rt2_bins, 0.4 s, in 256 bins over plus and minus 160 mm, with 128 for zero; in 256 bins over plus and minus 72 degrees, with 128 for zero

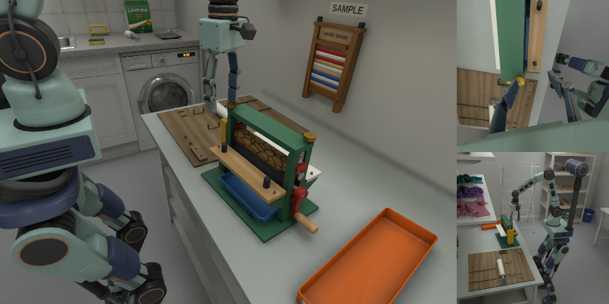R 402 -108 275, -1 0 -100, -91 -42 1, 76. Base. Camera 121 -639 519, 41 72 -56, 88 -48 1

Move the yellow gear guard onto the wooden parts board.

0 165 160 97 128 129 98 116 128 128 128
